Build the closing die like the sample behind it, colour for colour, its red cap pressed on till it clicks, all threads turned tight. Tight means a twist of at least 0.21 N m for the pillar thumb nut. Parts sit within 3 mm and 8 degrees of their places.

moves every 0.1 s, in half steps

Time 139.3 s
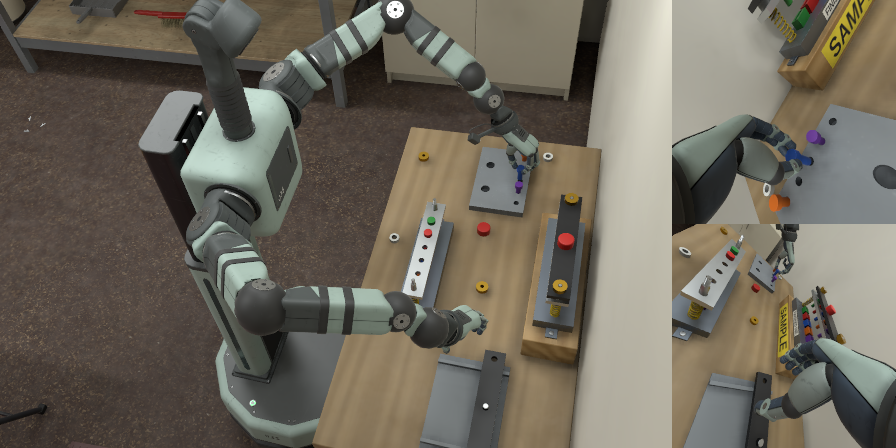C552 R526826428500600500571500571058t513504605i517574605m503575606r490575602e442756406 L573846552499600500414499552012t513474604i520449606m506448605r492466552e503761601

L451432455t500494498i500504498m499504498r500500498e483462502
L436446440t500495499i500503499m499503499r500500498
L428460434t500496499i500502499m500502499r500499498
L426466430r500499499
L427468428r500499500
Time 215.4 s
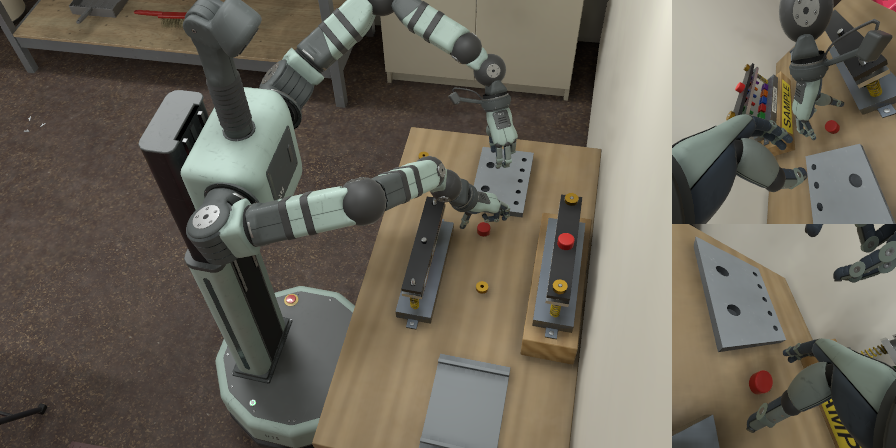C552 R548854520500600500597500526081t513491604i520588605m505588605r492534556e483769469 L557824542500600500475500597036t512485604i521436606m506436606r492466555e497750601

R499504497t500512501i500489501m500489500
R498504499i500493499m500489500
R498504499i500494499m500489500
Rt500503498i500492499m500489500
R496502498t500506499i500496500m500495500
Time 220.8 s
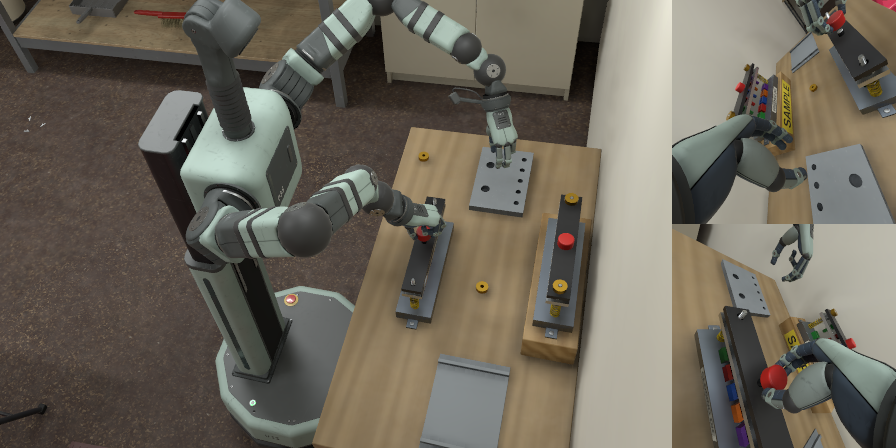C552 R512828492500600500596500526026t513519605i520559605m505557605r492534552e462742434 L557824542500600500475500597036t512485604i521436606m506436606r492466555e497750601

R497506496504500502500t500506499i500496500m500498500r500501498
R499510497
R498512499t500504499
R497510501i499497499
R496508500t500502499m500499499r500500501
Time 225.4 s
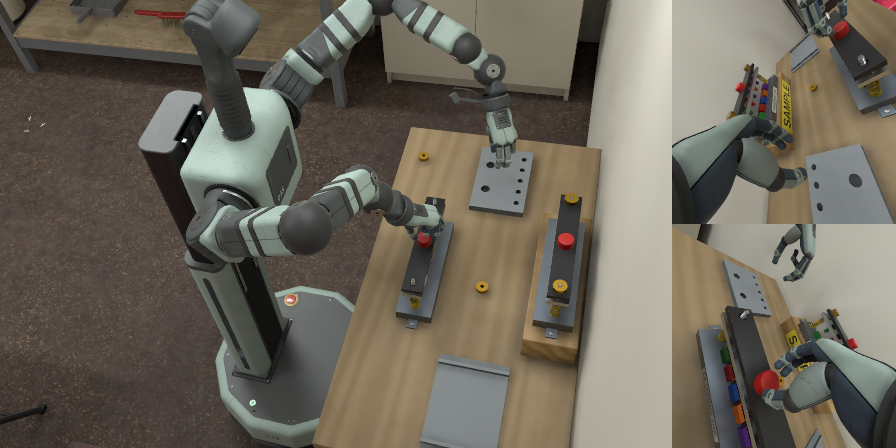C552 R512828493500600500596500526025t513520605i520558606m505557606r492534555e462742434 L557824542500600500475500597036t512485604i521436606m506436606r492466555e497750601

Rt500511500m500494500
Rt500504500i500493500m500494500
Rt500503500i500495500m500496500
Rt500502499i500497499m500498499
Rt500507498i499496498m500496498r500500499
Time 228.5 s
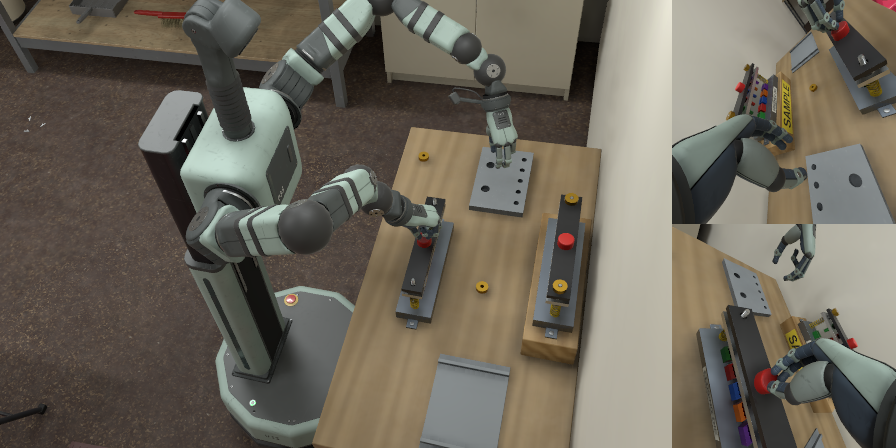C552 R511828493500600500597500526006t512530604i520549605m505548605r492534555e462741435 L557825542500600500475500597036t512485604i521436606m506436606r492466555e497750601

Rt500494500i500506500m500506500
Rt500491500i500509500m500509500
Rt500489500i500511500m500511500
Rt500488500i500512500m500512500
Rt500489500i500511500m500511500
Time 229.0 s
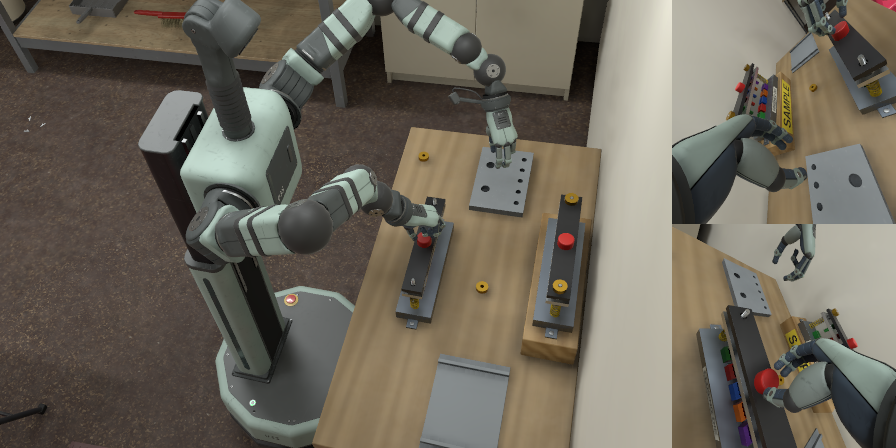C552 R511828493500600500596500526029t512519605i520560605m505561605r492534556e462741435 L557825542500600500475500597036t512485604i521436606m506436606r492466555e497750601

hold
hold
hold
hold
R498502499
R498510499
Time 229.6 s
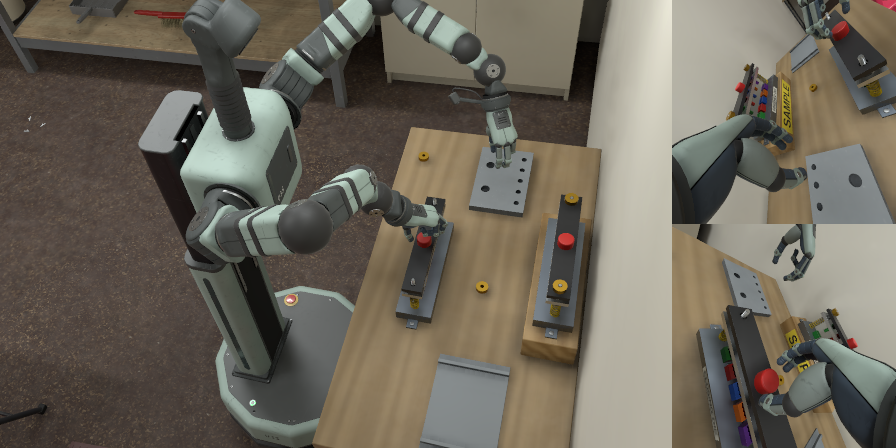C552 R511829493500600500597500526044t512512605i520568605m505568605r492534556e462742435 L557825542500600500475500597036t512485604i521436606m506436606r492466555e497750601

R496518500
R496520500
R496516498
hold
R498502499
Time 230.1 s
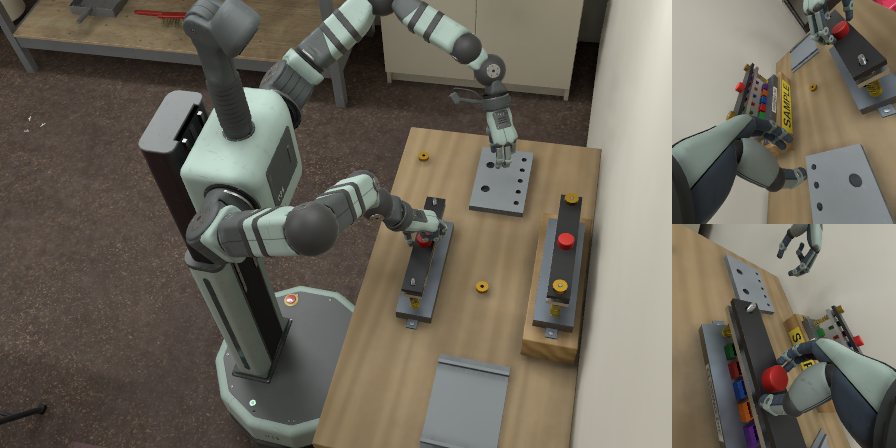C552 R511833493500600500597500526044t512512605i520568605m505568605r492534556e464744435 L557825542500600500475500597036t512485604i521436606m506436606r492466555e497750601

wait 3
Rt501504500i500498500m500498500
R496498498t501506500i500495500m500495500
hold
Rt500505500i500495500m500495500
Rt500504500i500495500m500495500
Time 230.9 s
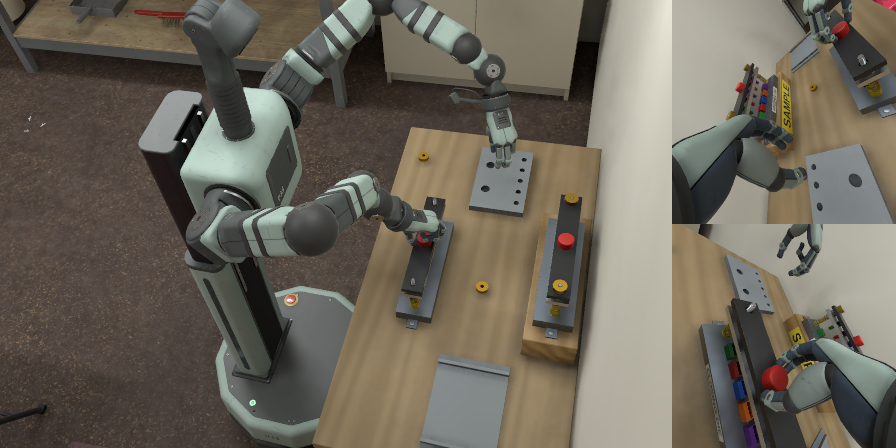C552 R511833493500600500597500526033t513517605i520563605m505563605r492534556e464744435 L557825542500600500475500597036t512485604i521436606m506436606r492466555e497750601

Ri500495500m500495500
Rt500503499i499498500m500499500r500500499
Rt500507498i499497499m500498499r500500497
Rm500498499 L496498498
R496494498t500508499i500496499m500496499
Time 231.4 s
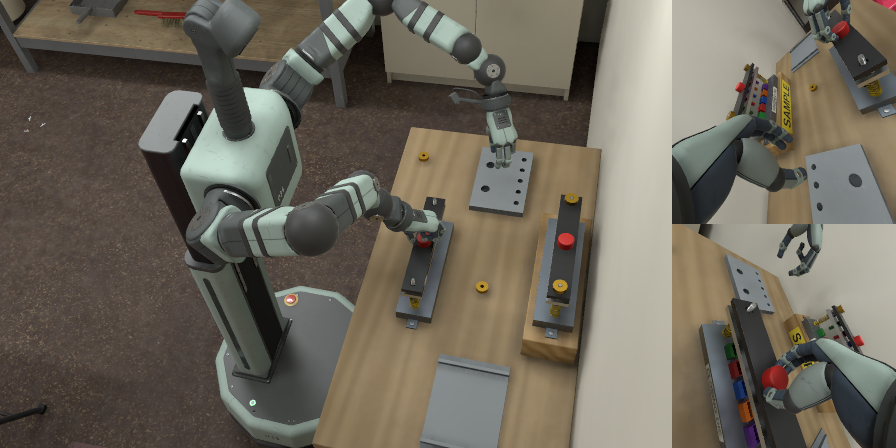C552 R511833493500600500596500526027t513521604i520560605m505560605r492534553e464744435 L557825542500600500475500597036t512485604i521436606m506436606r492466555e497750601

R498490499r500500498
Rt500506499r500500498
Rt500507499i499495500m500496499r500500498
Rr500500498
hold
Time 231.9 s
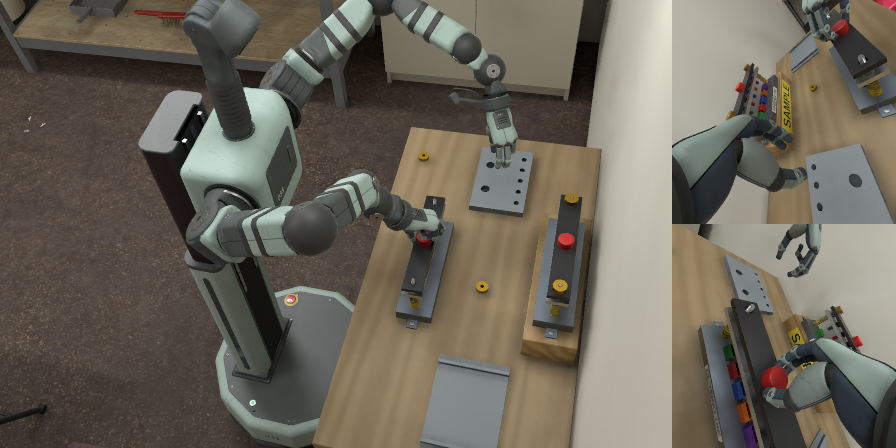C552 R511832493500600500597500526026t513521605i520559605m505559605r492534551e464743435 L557825542500600500475500597036t512485604i521436606m506436606r492466555e497750601

Rt500506498i500497499m500497499r500500498
Rt500505499m500498500r500501498
Rt500503499i500498499m500499500r500501499
Rt500504500m500498500r500501501
Rt500506499i499497500m500497499r500500501
R496502498t501507499
R496504498r500500499
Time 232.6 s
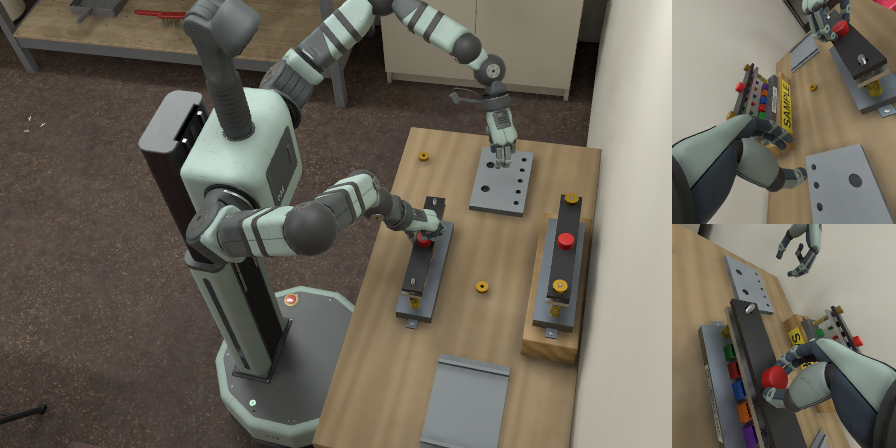C552 R511832493500600500597500526026t513520605i520560606m505559605r492535549e464744435 L557825542500600500475500597036t512485604i521436606m506436606r492466555e497750601

Rt500505499i500497499m500498499
Rt500503499i500498499m500499499r499500500
Rt500502500m500499500r500500502
hold
Ri500498500r500500501
Rt500501500i500499500m500499500r500500499
Rt500500499i500501500m500500499
Rt500499500m500501500
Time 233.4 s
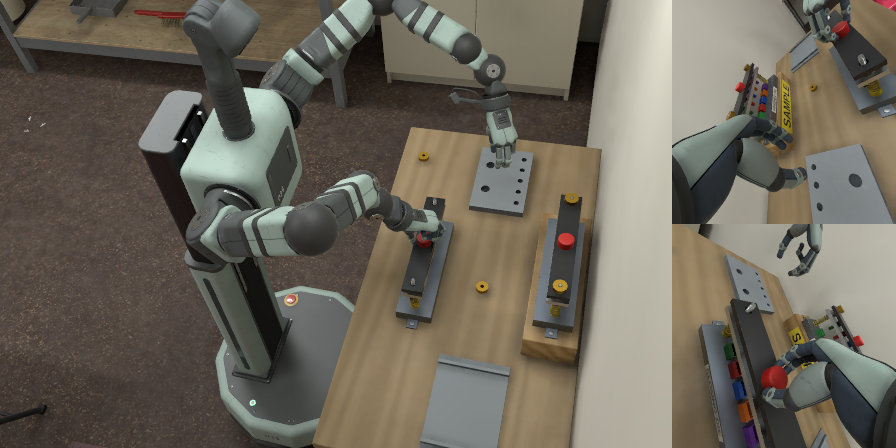C552 R511833493500600500597500526028t513519605i520560605m505560605r492535550e464744435 L557825542500600500475500597036t512485604i521436606m506436606r492466555e497750601

Ri500501500m500502500r500500499
Rt500499500i500501500m500502500
Rt500496500i500504500m500504500
Rt500492500i500507500m500507500r500499502
Rm500505500r500499504
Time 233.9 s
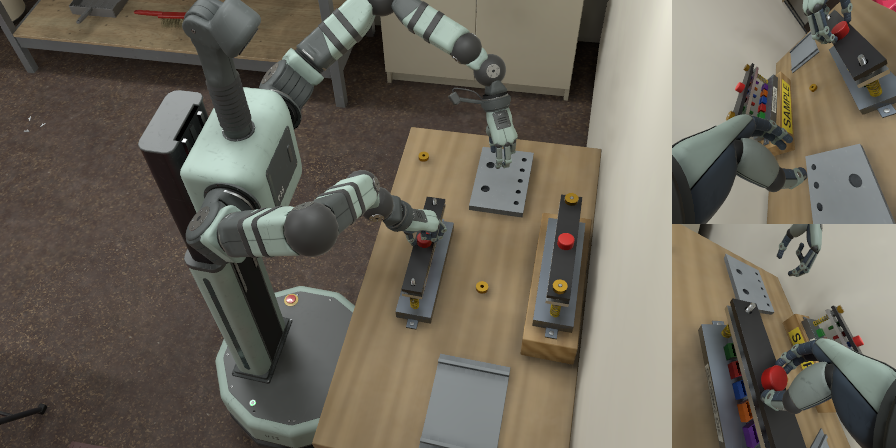C552 R511833493500600500597500526036t513516605i520565605m505564605r492535549e464744435 L557825542500600500475500597036t512485604i521436606m506436606r492466555e497750601

Ri500503500r500499505
Rm500501500r500500504
Rr500500503
R498494499500498500500
R498474499500494500500
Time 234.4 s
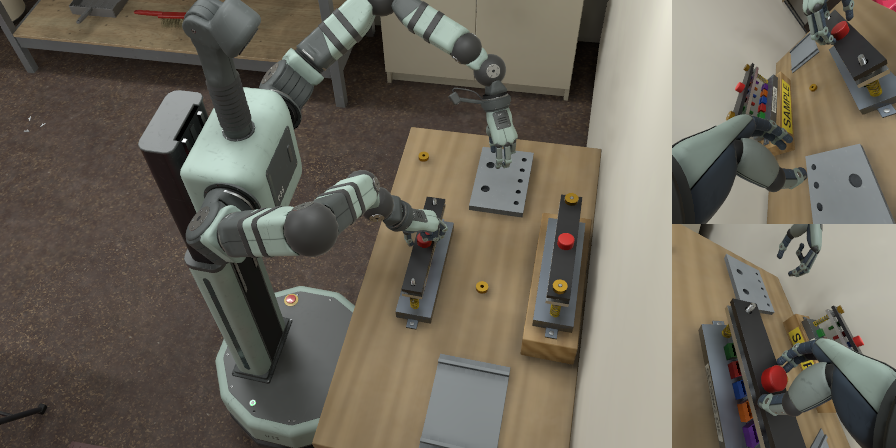C552 R512832493500600500596500527044t513511605i520568605m505567605r492534555e464744435 L557825542500600500475500597036t512485604i521436606m506436606r492466555e497750601

R502458496500488500500
R514462491500478500500
R525476486500470500500
R532494481500466500500
R538510479500464500500
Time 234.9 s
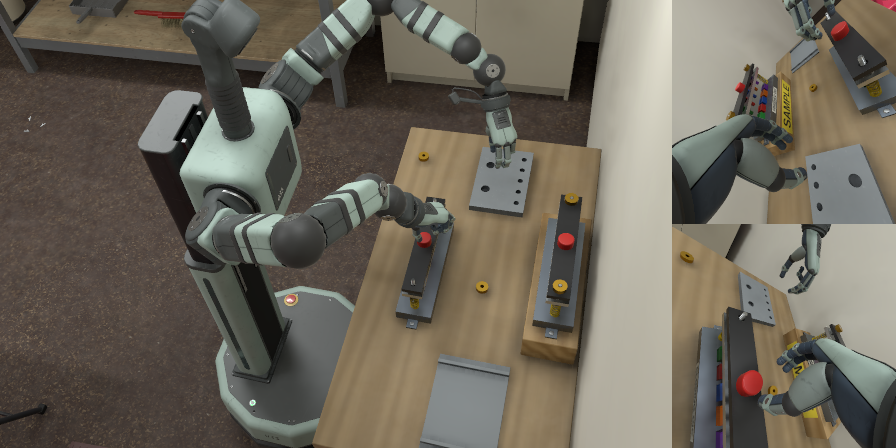C552 R517825490500600499588500548044t513511605i520568605m505567605r492534555e459744428 L557825542500600500475500597036t512485604i521436606m506436606r492466555e497750601

R540522480500464500500e515544476
R541530478500464500500
R541536478500464500500
R541538478501464498500
R541542478501464498500
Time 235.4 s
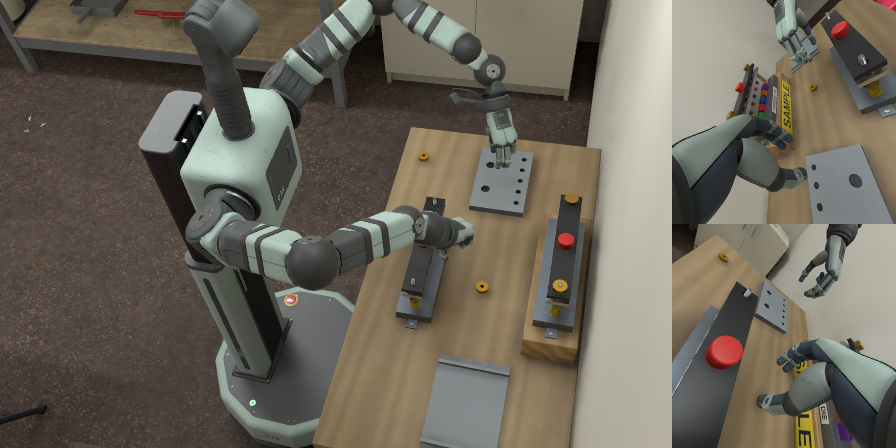C552 R528832485500600499569501572044t513511605i520568605m505567605r492534555e464755425 L557825542500600500475500597036t512485604i521436606m506436606r492466555e497750601

R540548480500464500500
R537552481500464500500
R536554483500466500500
R533556483501466498500
R525552486501468498500
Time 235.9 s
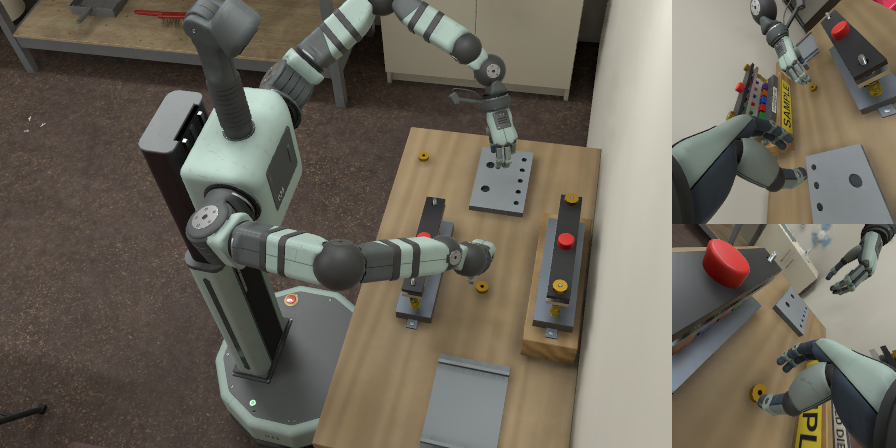C552 R540848480500600500537500593044t513511605i520568605m505567605r492534555e474767433 L557825542500600500475500597036t512485604i521436606m506436606r492466555e497750601

R514542491500478500500
R505528496498486499500
R498512499
R496502498
R496498498500500500500
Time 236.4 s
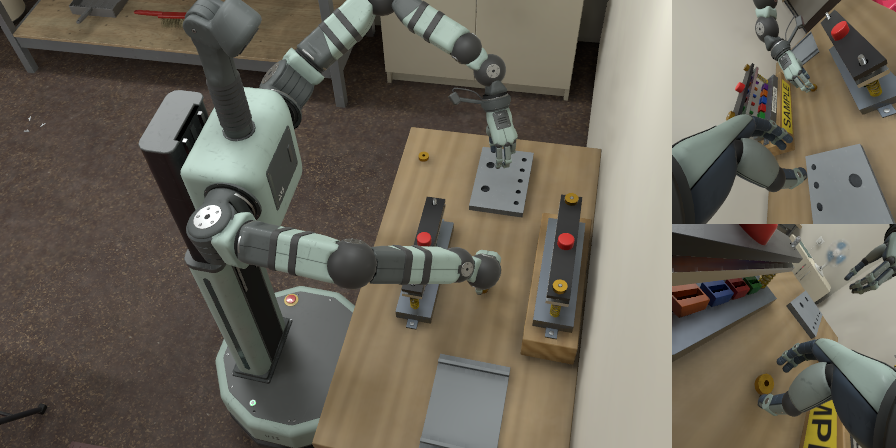C552 R543855479500600499526501597044t513511605i520568605m505567605r492534555e477774437 L557825542500600500475500597036t512485604i521436606m506436606r492466555e497750602

hold
hold
R500516500t500502500i500498500m500498500
R502532501t500504500
R500536500t500501500
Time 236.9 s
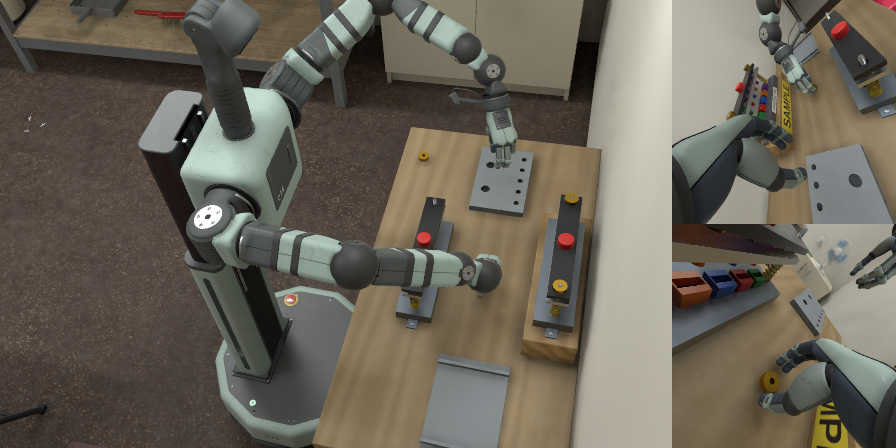C552 R543859479500600499525501597041t513513605i520566605m505566605r492534555e478776438 L557825542500600500475500597036t512485604i521436606m506436606r492466555e497750601

R499528497t500503500i500498500m500498500
R496514498t500500499i500499500m500500499
Rm500501500
Rt500499500m500501500
hold
Ri499500500
hold
Ri499501500
hold
R498500499t500502500i500498500m500498500
Rt500505500i501495500m500495500
